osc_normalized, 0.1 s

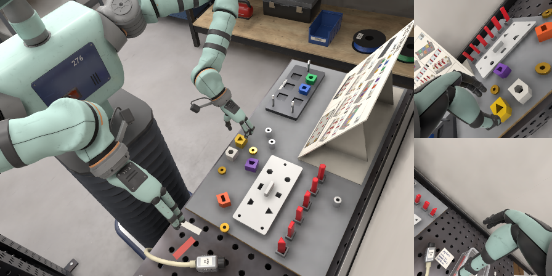R 525 -111 367, 0 0 -100, 100 0 0, 81, tips 13 -10 103, 18 89 104, 3 89 105. L 380 269 82, 0 0 -100, -99 -11 0, 49, tips 13 -8 105, 18 -70 105, 3 -70 105. Base. Camera 823 -190 866, -51 38 -78, 75 64 -18

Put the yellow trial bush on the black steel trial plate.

[0.000, 0.000, 0.000, 0.000, 0.000, 0.000, -1.00, 0.000, 0.000, 0.000, 0.000, 0.000, 0.000, 0.000, 0.000, 0.000, -0.001, 0.001, -0.024, 0.000, 0.000, 0.000, -0.21, 0.000, 0.000, 0.000, 0.000, 0.000, 0.000, 0.000, 0.000, 0.000, 0.000, 0.000, 0.000]
